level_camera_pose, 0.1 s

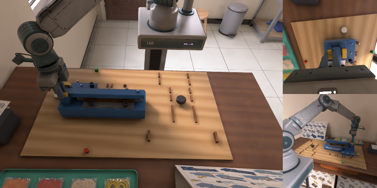R -269 513 417, -1 100 0, 1 0 100, 13. Base. Camera 646, 2 77 63, 100 -3 0
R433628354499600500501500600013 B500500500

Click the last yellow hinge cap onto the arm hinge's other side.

R433628354499600500501500600023
